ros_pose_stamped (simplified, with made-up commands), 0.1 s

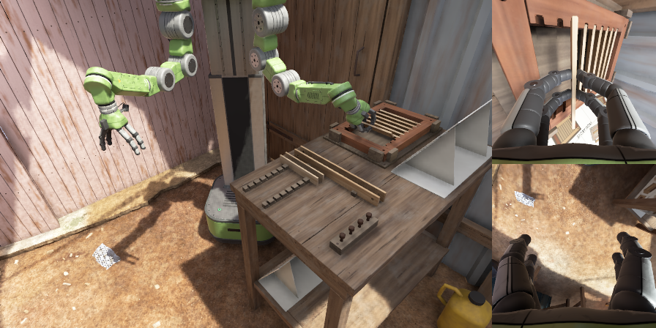R 542 -321 140, 0 0 -100, 15 99 0, 126, tips 18 -74 147, 18 74 147, -18 74 147, -18 -74 147. L 267 597 93, -48 52 -71, -51 50 70, 0, tips 18 7 145, 18 -9 146, -18 -8 146, -18 8 145. Base. Camera 1407 313 722, -79 -16 -59, -14 99 -7
right_pose: {position: {x: 0.5420, y: -0.3208, z: 0.1403}, orientation: {x: -0.076, y: -0.997, z: 0.001, w: 0.001}}
right_gripper: {position: 0.1261}
right_thumb: {thumb_x: 0.0184, thumb_y: -0.0738, thumb_z: 0.1467}
right_index: {index_x: 0.0184, index_y: 0.0737, index_z: 0.1467}
right_middle: {middle_x: -0.0184, middle_y: 0.0737, middle_z: 0.1467}
right_ring: {ring_x: -0.0184, ring_y: -0.0737, ring_z: 0.1467}
left_pose: {position: {x: 0.2666, y: 0.5970, z: 0.0931}, orientation: {x: 0.352, y: -0.856, z: -0.356, w: 0.132}}
left_gripper: {position: 0.0002}
left_thumb: {thumb_x: 0.0184, thumb_y: 0.0074, thumb_z: 0.1454}
left_index: {index_x: 0.0184, index_y: -0.0088, index_z: 0.1457}
left_middle: {middle_x: -0.0184, middle_y: -0.0084, middle_z: 0.1460}
left_ring: {ring_x: -0.0184, ring_y: 0.0080, ring_z: 0.1451}
base: {forward: 0.0000, left: 0.0000, turn_left: 0.000}

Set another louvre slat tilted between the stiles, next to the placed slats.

right_pose: {position: {x: 0.5421, y: -0.3206, z: 0.1402}, orientation: {x: -0.076, y: -0.997, z: 0.001, w: 0.001}}
left_pose: {position: {x: 0.2583, y: 0.6073, z: 0.0806}, orientation: {x: 0.348, y: -0.855, z: -0.362, w: 0.130}}
left_gripper: {position: 0.0000}
left_thumb: {thumb_x: 0.0184, thumb_y: -0.0187, thumb_z: 0.1294}
left_index: {index_x: 0.0184, index_y: 0.0298, index_z: 0.1191}
left_middle: {middle_x: -0.0184, middle_y: 0.0307, middle_z: 0.1179}
left_ring: {ring_x: -0.0184, ring_y: -0.0278, ring_z: 0.1204}
base: {forward: 0.0002, left: 0.0001, turn_left: 0.000}
